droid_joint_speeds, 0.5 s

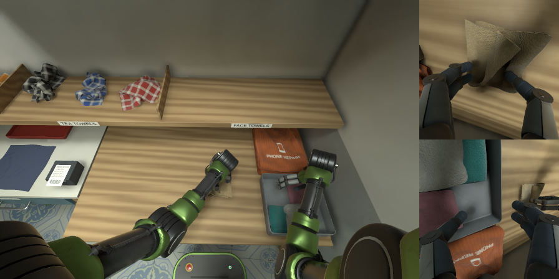R joints 25 0 104 -13 -98 -117, 427 -351 156, 1 44 -90, 1 90 44, 79, tips 0 -48 145, 12 47 146, -12 47 146. L joints -36 19 63 -24 -94 -52, 504 -54 56, 9 -24 -97, 3 97 -24, 56, tips 0 37 145, 12 -36 146, -12 -36 146. Torso joints 772. Base. Head 0 54. Camera 106 -2 968, 58 0 -81, 0 -100 0

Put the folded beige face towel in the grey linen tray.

[0.00, 0.00, 0.00, 0.00, 0.00, 0.00, 0.37, 0.000, 0.000, 0.000, 0.000, 0.000, 0.000, 0.000, 0.000, 0.000, 0.00, 0.00, 0.01, 0.00, -0.01, 0.00, 0.56, 0.000, 0.000, 0.000, 0.000, 0.000, 0.000, 0.000, 0.000, 0.000, 0.000, 0.000, 0.000, 0.000, 0.00, 0.00]
